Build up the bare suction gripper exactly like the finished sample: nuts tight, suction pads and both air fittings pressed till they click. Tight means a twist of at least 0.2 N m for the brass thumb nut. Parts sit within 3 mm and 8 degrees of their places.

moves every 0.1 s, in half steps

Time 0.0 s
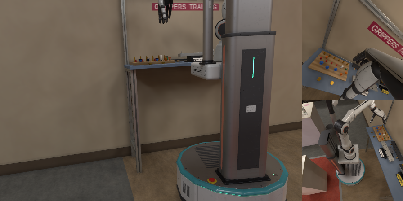C512 R522441665500600500491500600136t521485675i530648677m506649678r482650673l460647646e615384574

R503498499t505500500i500499500m500498500r500498500l500499501
Rt509507501i501502499m500483501r500487502l499489506
Rt506521504i501483504m499483501r498483503l496485507
Rt502540505i503483504m498486502r495483503l496485507
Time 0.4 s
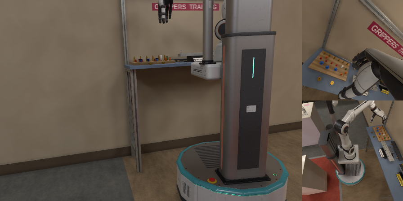C512 R522440665500600500491500600118t529498678i531640679m505634679r481636675l458633653e615384574

Rt500538503i502483504m499483499r495483501l497485506
Rt502533500i500483502m501483499r497483501l498485504
Rt502521497i499483501m502483498r500483500l498484504
Rt501513498i499483501m502484497r501484499l499484503
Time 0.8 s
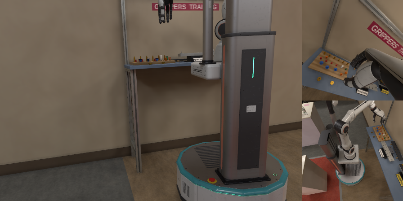C512 R522440665500600500491500600056t530538679i532617682m506614678r477615676l456611659e615384574

Rt501508498i499483500m501484497r502484498l500484502
Ri499483499m500484496r502484497l502485501
Ri499483498m500485495r502484497l504486500
Ri499488498m500485494r502485496l505486499
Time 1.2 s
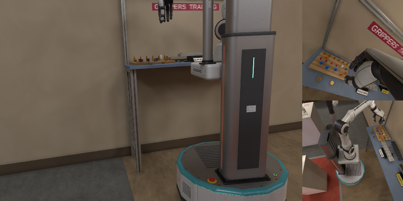C512 R522440665500600500491500600030t531544677i530596681m506594672r480594673l458592660e615384574

Ri499491498m501486494r502485495l505486498
Ri500494498m500486493r502485494l505487498
Ri500496498m500487492r502486494l506487497
Rm500487492r502486493l506487496
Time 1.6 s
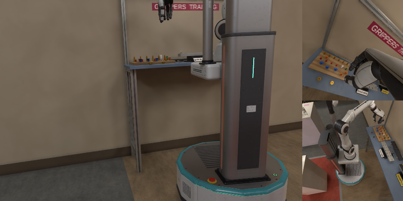C512 R522440665500600500491500600017t531544677i530588678m506576663r482575665l465575657e615384574

R504498500m501488491r502487492l505487496
Rm501488491r502487492l505487495
Rm500489490r502488491l504489495
Rm500490490r502488491l503494496
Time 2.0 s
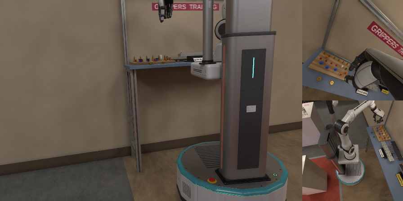C512 R522440665500600500491500600010t531544677i530588678m507561651r485559655l470559651e615384574

Rm501490490r502489490l503496497
R502502501m500491489r502489490l503497497
R500514509500504500500m500492489r501490489l504496497
R494530520500510500500m500492489r501490489l503497497
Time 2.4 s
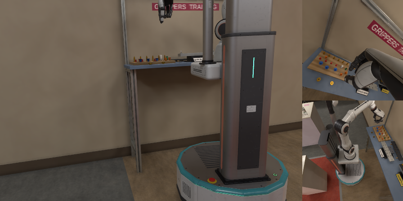C512 R522443667500600500494500600004t531544677i530588678m507550637r487546642l471553647e614384574

R488550535502516501500m500493488r501491489l503497497
R485566546503520499500m500494488r501492488
R482576551503522499500m500494488r501492488l503498497
R480580555502524501500m500496489r501493488l504499497
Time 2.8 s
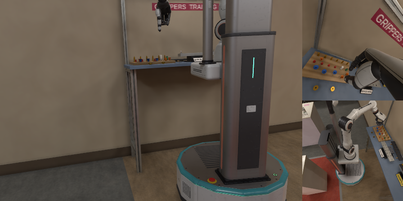C512 R517457677501600501509499600000t531544677i530588678m508541622r488536628l471548643e605383581

R481580553504524502500m500498491r501495489l504499497
R480580555504524500500m500500493r501498492l504499497
R481578553504524500500m500501495r500500494l505498496
R481580553504524500500m500502495r500500495
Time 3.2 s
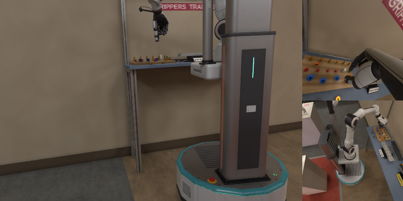C512 R513475689501600502527498596000t531543677i530588678m508541613r489533618l472546639e590386592

R481582553504522500500m500502495r500500495l505499496
R480582550502522501500m500502495r500501495l504499496
R485578542504518502500m500502496r500501495l504499496
R490576531504514500500m500502496r499501495l504498496
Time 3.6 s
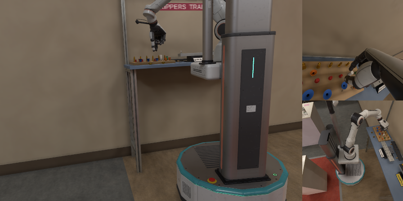C512 R508493699502600503541497591001t531543677i530588678m508544607r489534611l473544635e576393603

R496560516503508499500m500502496r499501495l504498495
R499536506m500503496r499501495
R500516500m500503496r500502496l504499496
Rm500503496r500502496l504499495
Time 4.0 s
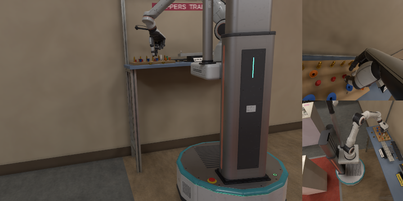C512 R507501701502600503543496590003t531543677i530588678m508547601r488536604l474542630e572397607

Rm500503496r500502496
Rm500503496r499502496l504499495
Rm500503496r499503497l504499495
Rm500503497r499503497l504499495
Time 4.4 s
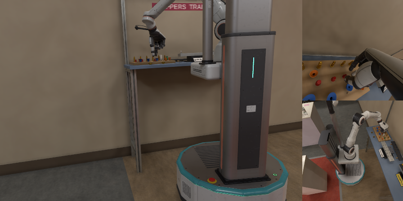C512 R507501700502600504543496590005t531543677i530588678m508551596r488539598l474540625e572397607

Rm500503497r499503497l504499495
R502496496m500503497r499503497l504499495
Rm500503497r500503497l504499495
Rm500503497r500503497l504499495
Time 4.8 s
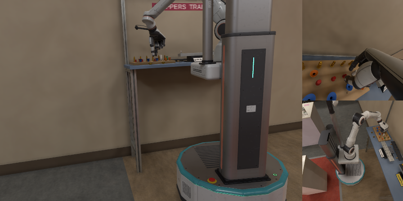C512 R507500700502600504543496590007t531543677i530588678m508555592r488543593l475539621e572397607

Rr499503497l504499495
Rr499503497l503499495
R503504499r499503497l503500495
R501514498501502503500r499503497l503500495
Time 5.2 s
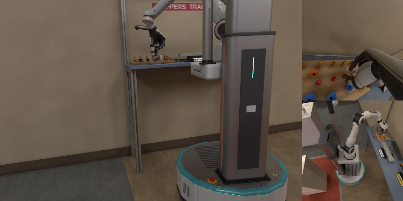C512 R507501700502600504543496590008t531543677i530588678m508557591r487547588l475538616e572397607

R501524498r499504498l503500495
R501530498r499504498l503500495
R502530496r499504498l503500495
R502524496r499503498l503500495
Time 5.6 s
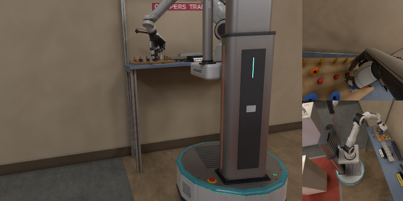C512 R507508700501600504544496590008t531543677i530588678m508557591r486552584l475538611e570398608

R501514498r500502499l503500495
Rl503500495
Rl503501495
Rl502501495
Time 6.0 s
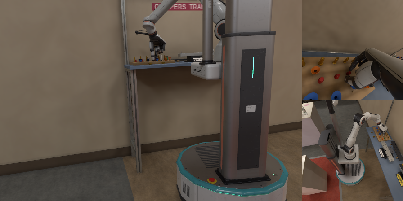C512 R507509700501600504544496590008t531543677i530588678m508557591r486554583l475539606e569399609

Rt497502500l502501495
Rt499511500i500487497l502501495
Rl502501495
Ri500487497l502501495
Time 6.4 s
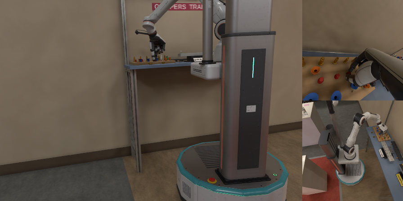C512 R507509700501600504544496590000t529550678i530580676m508557591r486554583l475539601e569399609

Rt501506499i499487496l502501496
Rt502510498i499485494l502501496
Rt502515496i499485493l502502496
Rt502520494i498485493l502502496
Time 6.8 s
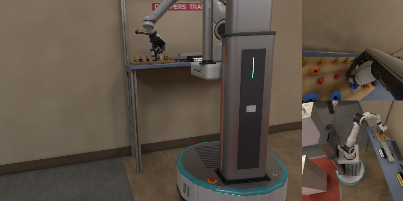C512 R507509700501600504544496590000t530549679i531576676m508557591r486554583l474541596e569399609

Rt503523493i498485493l501502496
Rt503525492l501502496
hold
hold
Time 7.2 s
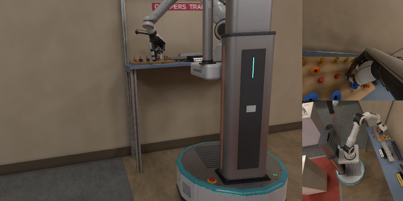C512 R507509700501600504543496590000t530551678i530578676m508557591r486554583l474543592e569399609

R503480499
R504458500
R520430501
R538420502500498500500
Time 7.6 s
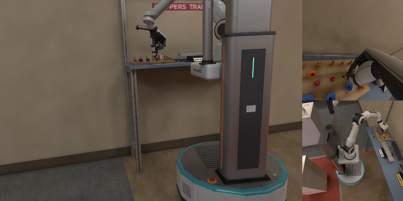C512 R510499701501600504543496590000t531552678i530579676m508557591r486553583l474543592e573396607

R566428503500496500500
R588448506500494500500
R603468507
R607480507501496498500
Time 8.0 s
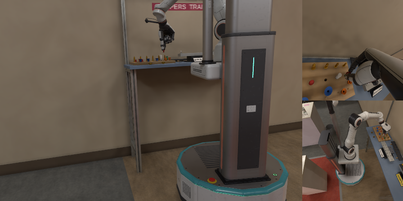C512 R528489702501600504540496592000t531552678i530579676m508557591r486553583l474543592e586389600

R610486506501494498500
R612488507500494500500
R609490508500496500500
R609492508501496498500
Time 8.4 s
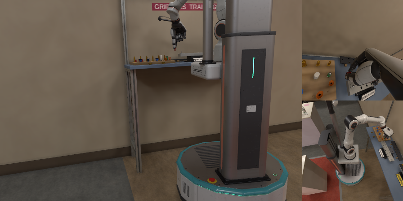C512 R552487705500600504536496593000t531552678i530579676m508557591r486553583l474543592e599385592

R609490508501494498500
R612488507501496498500
R609490508501496498500
R611490509501496498500
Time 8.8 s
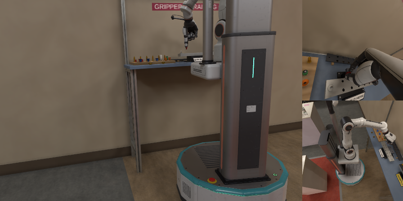C512 R575485707500600504531496595000t531552678i530579676m508557591r486554583l474543592e606384584

R607492507501496498500
R607496507501496498500
R604504508501496498500
R594514507501496498500
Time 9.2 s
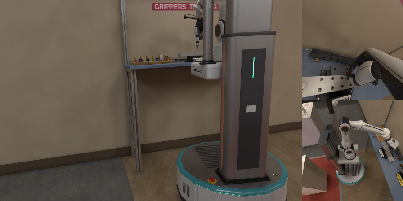C512 R598486710500600503528497596000t531552678i530579676m508557591r486554583l474543592e609383580

R562524503
R530528503
R509520500502500496500
hold
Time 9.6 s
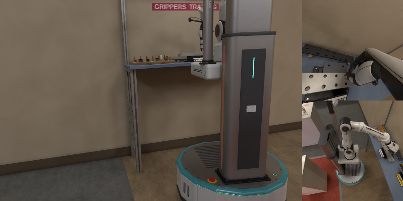C512 R604491710501600504527496596000t531552678i530579676m508557591r486553583l474543592e609383581

hold
hold
R501500498
R504504502494500503500
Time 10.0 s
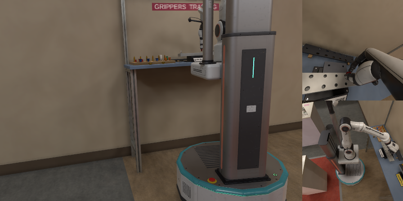C512 R604491710501600504527496596000t531552678i530579676m508557591r486553583l474543592e609383581

R504508505488500505500
R503510506487500507500
R501510503
R502508501
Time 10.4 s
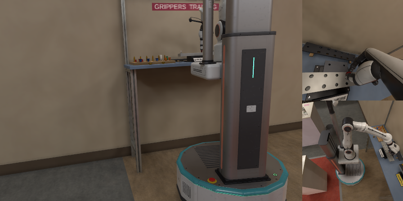C512 R604493711498600497527504596000t531552678i530579676m508557591r486554583l474543592e608384586

R501508498
R501510498
R501512498
R500510500
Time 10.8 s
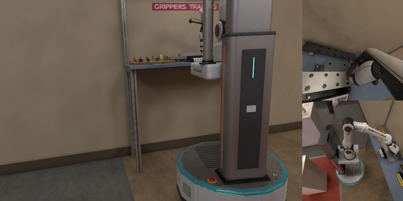C512 R604496711498600497527504596000t531552678i530579676m508557591r486553583l474543592e608384587

R501508498
hold
R503500499
hold
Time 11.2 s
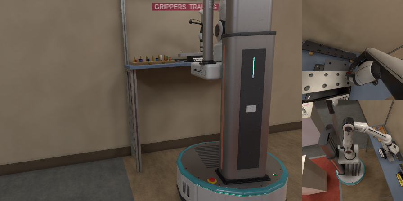C512 R605496711498600497527504596000t531552678i530579676m508557591r486554583l474543592e608384588

hold
Rt505486499i499507500l501502496
Rt509489498
Rt511490497i498507500l501502496
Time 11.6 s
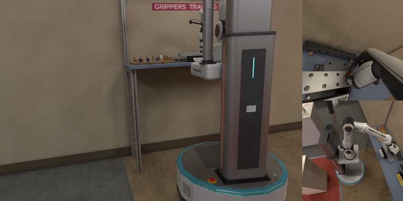C512 R605496711498600497527504596006t537543677i529584676m508557591r486554583l473544589e608384588

Rt502491499i500507500l501502496
Rt494499501i501505501l501502496
Rt491502502i502502502l501502496
Rt493505501l501502497
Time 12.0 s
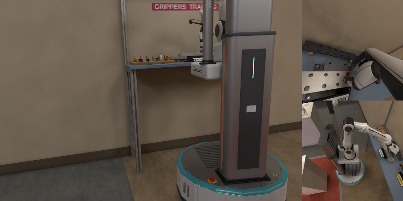C512 R605496711498600497527504596011t533541677i530589678m508557591r486554583l472546585e608384588

Rl500503497
Rl500503497
Rt499501500l500503497
Rl500503497
Rl500503497
R501496498l500503497
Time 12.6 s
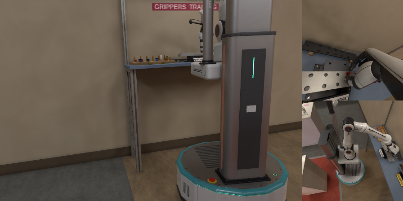C512 R605496711498600497527504596008t531543677i530588678m508557591r486553583l470551580e608384588

R500480500
R494464499
R467456494
R437460491500502500500
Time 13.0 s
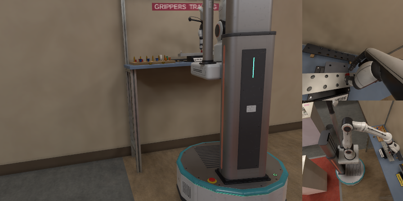C512 R602490711498600497527504596008t530543677i530588678m508557591r486553583l470553578e608384585

R411474489501504498500
R398494487501504498500
R394506487500504500500
R394508487500504500500
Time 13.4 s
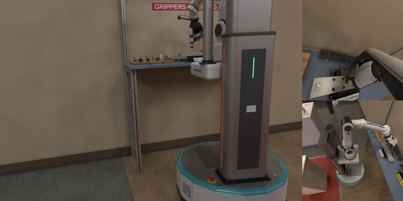C512 R581488708499600499531502595008t530543677i530588678m508557591r486553583l470553578e607384585

R394508487502504501500
R396508487502504501500
R396510487500504500500
R396510487500504500500
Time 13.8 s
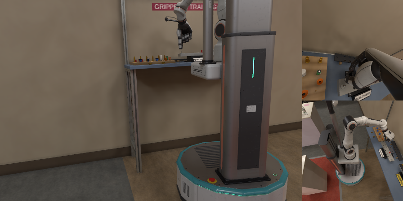C512 R558489705500600500534500594008t530543677i530588678m508557591r486553583l470553578e601385591

R397508486502504501500
R397508486502504501500
R396508487
R396510487500504500500
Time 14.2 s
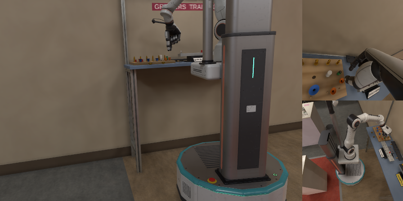C512 R535491702501600502537498593008t530543677i530588678m508557591r486553583l470553578e591387598

R398508487
R397508486502504501500
R397510488502504501500
R400514488502504501500
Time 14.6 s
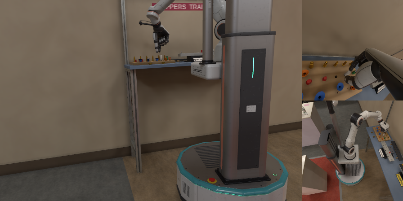C512 R512494699502600503541497591008t530543677i530588678m508557591r486553583l470553578e577393604

R406524489502504501500
R418532488
R451538494
R481534497501500503500
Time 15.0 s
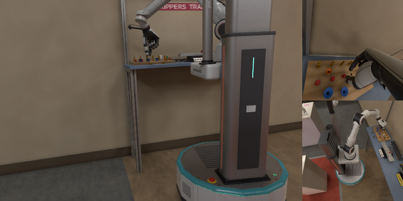C512 R495501697503600504543496590008t530543677i530588678m508557591r486553583l470553578e564401608

R498518499
R503504499
hold
hold
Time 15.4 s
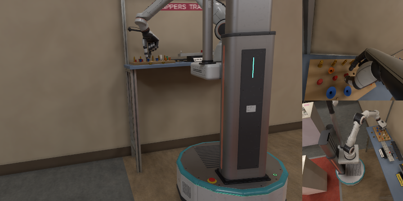C512 R494503697502600504543496590008t530543677i530588678m508557591r486553583l470553578e564402608

R504508497
R504520497
R504528497
R503524499
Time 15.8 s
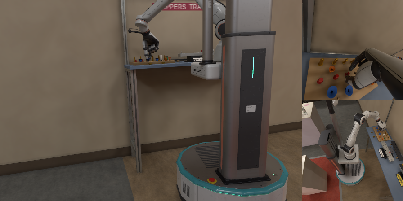C512 R494507697502600504543496590008t530543677i530588678m508557591r486553583l470553578e563403609

R503512499
hold
hold
Rt500510500i500493500
Rt500511500i500488497
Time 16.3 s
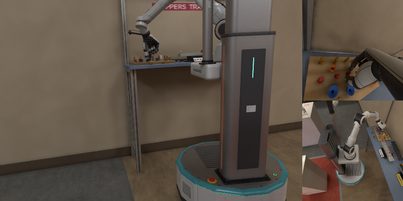C512 R495509697502600504543496590006t530545677i530587678m508557591r486553583l470553578e562403609

Ri500487496
Ri499486495
Rt499507499i499486495
Rt499512497i499486494
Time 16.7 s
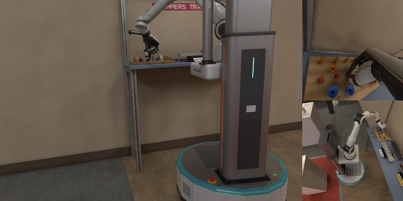C512 R494509697502600504543496590000t530549679i530577676m508557591r486553583l470553578e562403609

Rt499518495i499485493
Rt499523493i499485493
Rt502526492
Rt504528491
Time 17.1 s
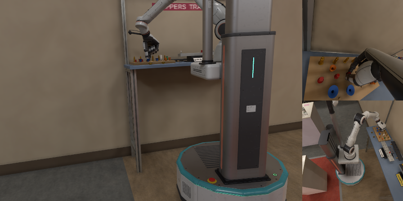C512 R494509697502600504543496590000t529550678i531577676m508557591r486553583l470553578e562403609

hold
hold
R503482499
R504462500
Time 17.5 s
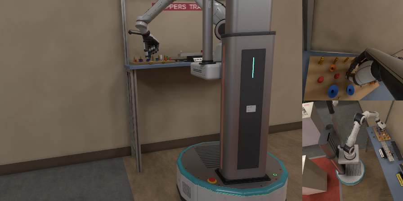C512 R495508697502600504543496590000t531553678i531580676m508557591r486553583l470553578e563403609

R521440500
R541432499
R566438499
R587452499
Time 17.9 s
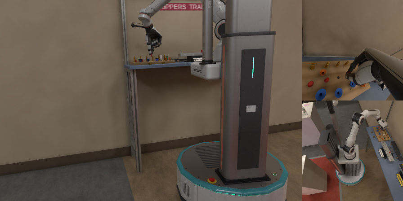C512 R503495697501600504543496590000t531553678i531580676m508557591r486553583l470553578e571396605

R598468498
R601476497
R603482498
R600484499
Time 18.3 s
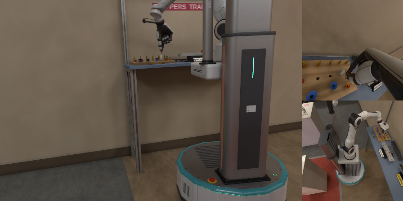C512 R524490697501600504543496590000t531553678i531580676m508557591r486553583l470553578e586389598

R602482500
R602482500
R605482499
R603482498
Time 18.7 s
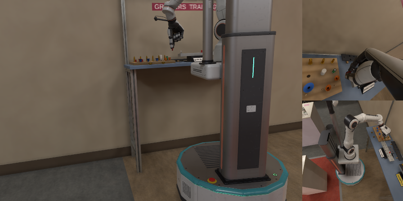C512 R546486698501600504543496590000t531553678i531580676m508557591r486553583l470553578e599385590

R602482500
R600484499
R603484498
R602484500
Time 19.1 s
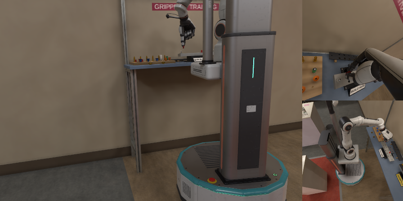C512 R568483698501600504543496590000t531553678i531580676m508557591r486553583l470553578e607383580

R602488500
R602494500
R593514500
R577532500
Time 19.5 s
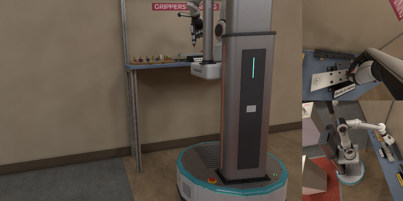C512 R589483699501600503543497590000t531553678i531580676m508557591r486553583l470553578e611384573

R546540499
R519534499
R503522499
R500506500
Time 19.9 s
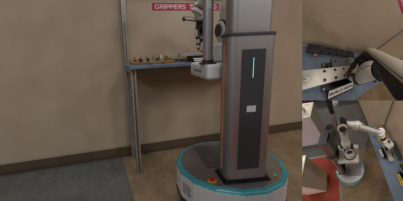C512 R596490699501600503543496590000t531553678i531580676m508557591r486553583l470553578e610383574

hold
hold
R501500498
R503504499499500502500
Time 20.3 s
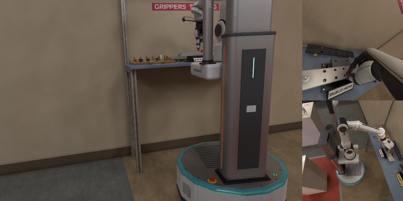C512 R596490699502600504543496590000t531553678i531580676m508557591r486553583l470553578e610383574

R503508499496500503500
R504510500495500504500
R504510502
R503510499499500502500
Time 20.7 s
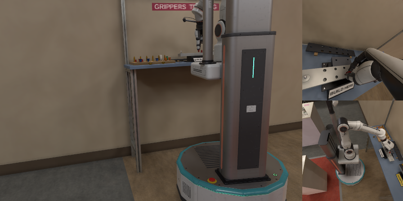C512 R596492699500600501543499590000t531553678i531580676m508557591r486553583l470553578e609383576

R501510498
R501510498
R500510500
R500510500
